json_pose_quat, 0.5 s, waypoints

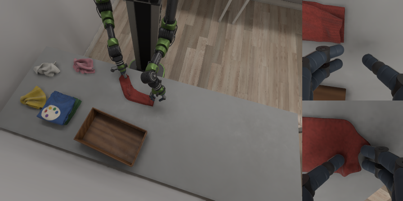R 334 -75 798, 0 0 -100, -77 -64 0, 24, tips 0 -21 145, 12 20 146, -12 20 146. L 514 241 883, 18 -1 -98, 4 100 0, 26, tips 0 22 146, 12 -21 147, -12 -21 147. Base. Camera 870 273 1835, -33 -7 -94, -23 97 1
{"right": {"position": [0.334, -0.075, 0.798], "rotation": [0.000, -0.905, 0.425, 0.000], "gripper": 0.024, "thumb": [0.000, -0.021, 0.145], "index": [0.012, 0.020, 0.146], "middle": [-0.012, 0.020, 0.146]}, "left": {"position": [0.514, 0.241, 0.883], "rotation": [0.089, 0.022, 0.996, -0.002], "gripper": 0.026, "thumb": [0.000, 0.022, 0.146], "index": [0.012, -0.021, 0.147], "middle": [-0.012, -0.021, 0.147]}, "base": [0.000, 0.000, 0.000]}

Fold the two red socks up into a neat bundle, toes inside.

{"right": {"position": [0.337, -0.073, 0.796], "gripper": 0.015, "thumb": [0.000, -0.017, 0.145], "index": [0.012, 0.015, 0.146], "middle": [-0.012, 0.016, 0.146]}, "left": {"thumb": [0.000, 0.023, 0.146]}}
